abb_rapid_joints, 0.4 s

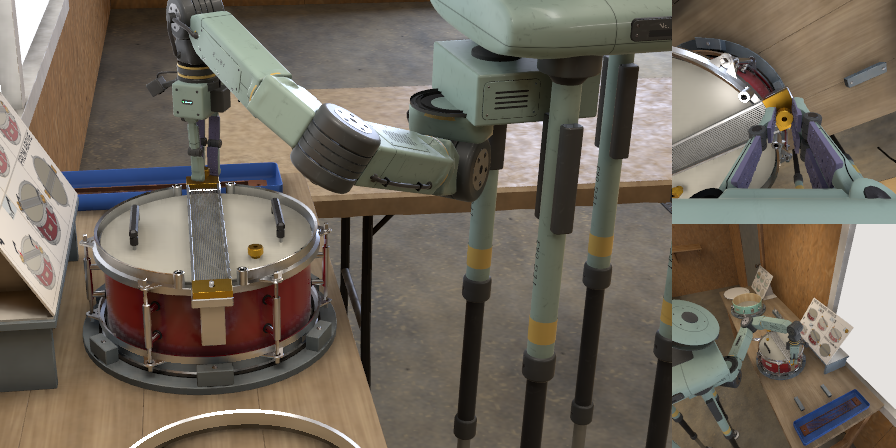R joints -48 109 64 112 62 106 -39, 611 -86 1007, 0 0 -100, -54 -84 0, 19. Torso joints 593. Base. Camera 825 1581 1658, -23 -88 -41, -97 25 1
MoveAbsJ [-48.1,108.6,64.0,111.6,62.3,105.5,-38.9], vmax, fine, tool0;
g_MoveTo 19.4;
Set_torso [593.1];
Set_base [0.0,0.0,0.0];

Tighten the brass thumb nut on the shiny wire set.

MoveAbsJ [-48.2,108.2,63.7,111.9,62.4,105.7,11.1], vmax, fine, tool0;
g_MoveTo 12.7;
